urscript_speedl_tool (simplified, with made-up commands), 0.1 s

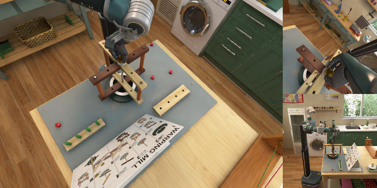R -47 456 366, 14 98 -11, -76 18 62, 23, tips 15 28 124, 21 65 126, 4 68 125, -12 61 122, -28 63 109. Base. Camera 726, 8 91 41, 100 -9 0

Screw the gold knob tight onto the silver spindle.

speedl(in_tool([-0.001, 0.007, -0.002, -0.01, 0.14, 0.77]), a=5)
rq_move(232)
set_thumb([0.000, 0.000, 0.000])
set_index([0.002, -0.012, -0.002])
set_middle([-0.002, -0.013, -0.003])
set_ring([0.000, 0.000, 0.000])
set_little([0.000, 0.000, 0.000])
set_base([0.000, 0.000, 0.00])
